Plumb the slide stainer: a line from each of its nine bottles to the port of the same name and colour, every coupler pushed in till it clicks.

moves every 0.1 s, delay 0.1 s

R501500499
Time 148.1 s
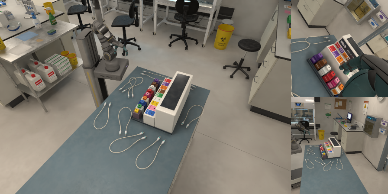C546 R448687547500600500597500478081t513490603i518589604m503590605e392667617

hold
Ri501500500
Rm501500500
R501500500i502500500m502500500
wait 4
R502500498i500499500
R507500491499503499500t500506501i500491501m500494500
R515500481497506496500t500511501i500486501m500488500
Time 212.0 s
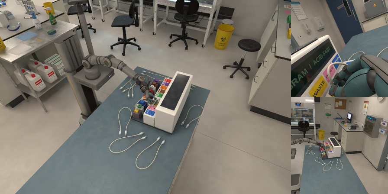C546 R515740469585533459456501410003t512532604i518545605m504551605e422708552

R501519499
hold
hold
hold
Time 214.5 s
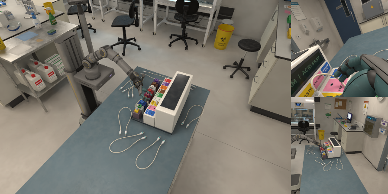C546 R502735475585535460456502410039t513514604i520565605m505565605e415691560

R450485524501499504500
R443483527501499504500
R441482528502500505500
R442481528503500507500
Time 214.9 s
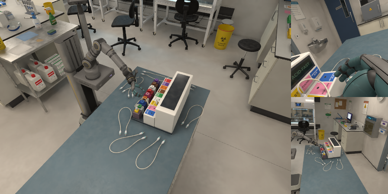C546 R486730483584538461457501410040t513513604i520565605m505566605e405678566

R445481526504500510500
R449482524505500512500
R452482522506500513500
R456483521506500513500
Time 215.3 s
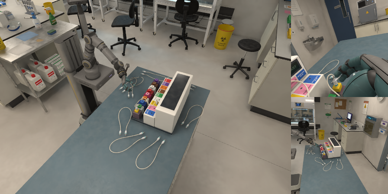C546 R469724491579547462457500410040t513513604i520565605m505566605e388668573

R461482519505499513500
R469480516503496512500
R487473509497490511500
R507467502491484509500
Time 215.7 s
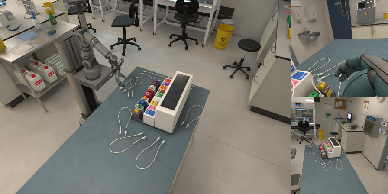C546 R457719497573558465458499409040t513513604i520565605m505566605e373665578

R528461496484477508500
R542459495480472508500
R548460496478469509500
R549463500478468510500
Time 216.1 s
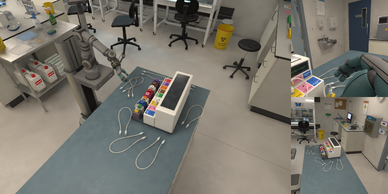C546 R464707497574562474483480403040t513513604i520565605m505566605e370665579

R545469503479468510500
R541474505480470511500
R537479507481470513500e523504495
R534483509482470515500
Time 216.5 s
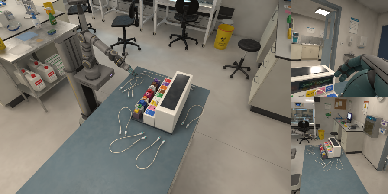C546 R478697498574566485519458411040t513513604i520565605m505566605e376665576

R531487512483469518500
R527491512483470520500
R521495511483470522500
R515499510484471523500
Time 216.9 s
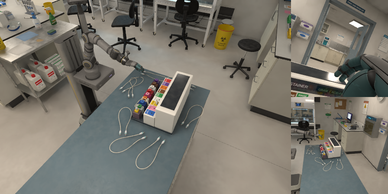C546 R488694502563577494555450433040t513513604i520565605m505566605e384667574

R507502508485471524500
R501504506487472526500
R493504503488472527500
R486503501489473529500
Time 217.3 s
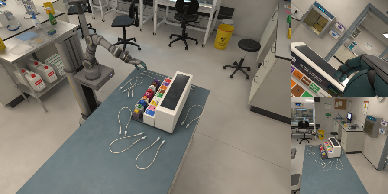C546 R490694505541591497584461463040t513513604i520565605m505566605e393671570

R478501500491475529500
R472499500493477528500
R472497500496481523500
R476496500498485518500
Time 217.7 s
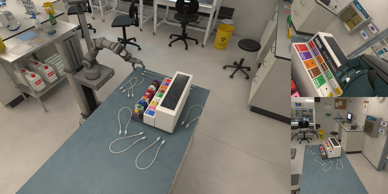C546 R482695505512599494599487492040t513513604i520565605m505566605e400676563

R483497500499491511500
hold
hold
hold
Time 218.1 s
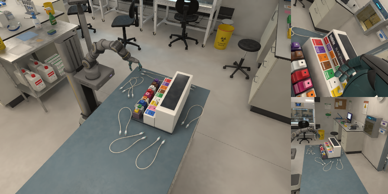C546 R477694505500600493600500502040t513513604i520565605m505566605e403681557

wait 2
B500496500
B499488500
B497475500
B495462500
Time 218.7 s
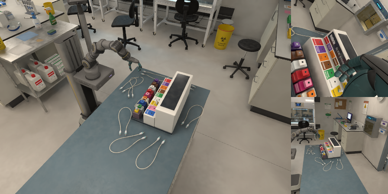C546 R476694504500600493600500502040t513513604i520565605m505566605e402681556

B494451500
B493443500
B493436500
B492431501
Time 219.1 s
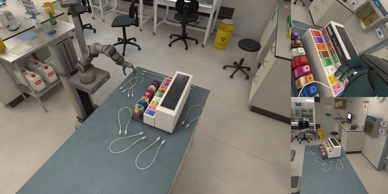C546 R465694489500600493600500502040t513513604i520565605m505566605e392681541

B492428501
B491428500
B492430500
B493435500
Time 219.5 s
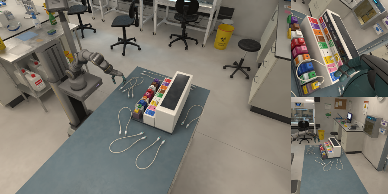C546 R449694467500600493600500502040t513513604i520565605m505566605e375681519

B494442500
R501500500 B494451500
B495461500
B497473500
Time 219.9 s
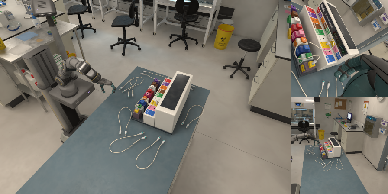C546 R435694447500600493600500502040t513513604i520565605m505566605e361681499

B498485500
hold
hold
hold
